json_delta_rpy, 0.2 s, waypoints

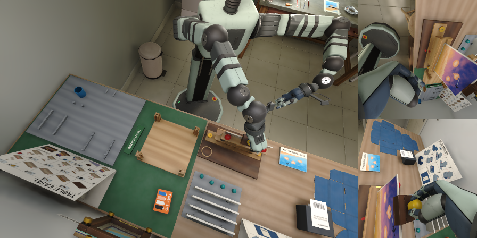R 638 8 313, -24 13 -96, 93 33 -19, 14, tips 6 24 103, 19 48 104, 3 55 106, -9 36 47. L 478 190 283, 40 -92 -2, 24 9 97, 0, tips 18 -37 68, 14 -40 105, 5 -37 63, -8 -34 56. Base. Camera 806 -331 962, -41 7 -91, 11 99 3

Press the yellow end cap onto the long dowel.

{"right": {"position": {"x": 1.3, "y": -2.6, "z": -1.5}, "rotation": {"roll": 0.0, "pitch": 0.1, "yaw": -0.1}, "grip": 0.02, "thumb": {"thumb_x": -1.0, "thumb_y": 1.4, "thumb_z": -0.5}, "index": {"index_x": -1.6, "index_y": 0.0, "index_z": 0.0}, "middle": {"middle_x": 0.0, "middle_y": -1.6, "middle_z": -0.5}, "ring": {"ring_x": 0.0, "ring_y": 0.1, "ring_z": 0.0}}, "left": {"position": {"x": 0.7, "y": -0.5, "z": -0.4}, "rotation": {"roll": 0.1, "pitch": 0.1, "yaw": 0.0}, "thumb": {"thumb_x": 0.0, "thumb_y": -0.1, "thumb_z": 0.0}, "index": {"index_x": 0.0, "index_y": 0.3, "index_z": -0.1}, "middle": {"middle_x": 0.0, "middle_y": 0.0, "middle_z": -0.1}, "ring": {"ring_x": 0.2, "ring_y": 0.2, "ring_z": 0.8}}, "base": {"forward": 0.1, "left": -0.1, "turn_left": 0.0}}
